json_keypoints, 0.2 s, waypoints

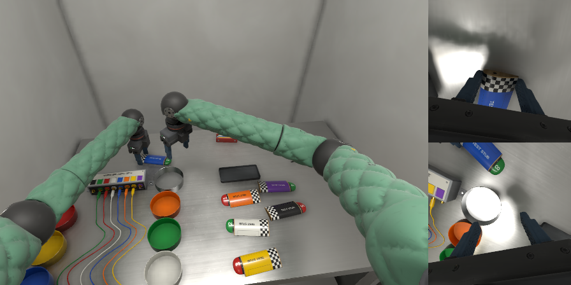R 815 -112 154, 8 4 -100, 48 -88 0, 72. L 975 28 12, 0 0 -100, 89 -45 0, 59. Camera 148 -30 769, 71 -24 -66, -32 -95 0
{"right": {"points": [805.3, -117.0, 274.0, 792.4, -72.1, 154.2, 836.7, -152.7, 154.6]}, "left": {"points": [974.6, 28.3, 132.1, 1010.1, 10.3, 12.2, 939.3, 46.3, 12.1]}}

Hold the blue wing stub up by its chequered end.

{"right": {"points": [805.3, -117.0, 274.1, 792.4, -72.1, 154.4, 836.8, -152.7, 154.7]}, "left": {"points": [975.0, 27.6, 129.3, 991.5, 19.3, 9.1, 956.4, 37.2, 9.5]}}
